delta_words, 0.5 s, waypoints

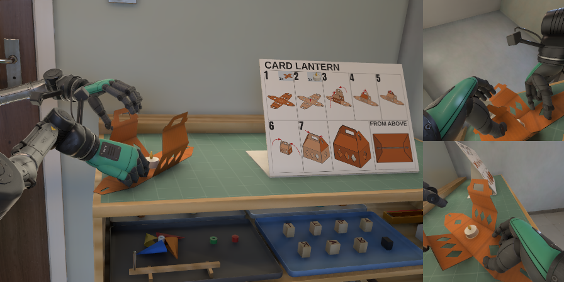R -164 359 878, 7 73 68, 99 0 -10, 32, tips 15 14 124, 15 79 126, 6 44 74, -10 40 66, -21 39 60. L -192 255 961, 72 65 -23, -56 74 36, 65, tips 16 -1 123, 21 -82 126, 4 -81 126, -12 -79 122, -27 -86 109. Base. Camera 374, 2 30 95, 100 -6 0

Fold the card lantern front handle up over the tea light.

R down 6 tipaway 0 close 1t496501500i500501499m500500500r500500499l500500501 L right 37 up 7 away 8 tipaway 4 ccw 2 tipleft 1 open 31t500527493i500476498m500474499r500472499l500484495
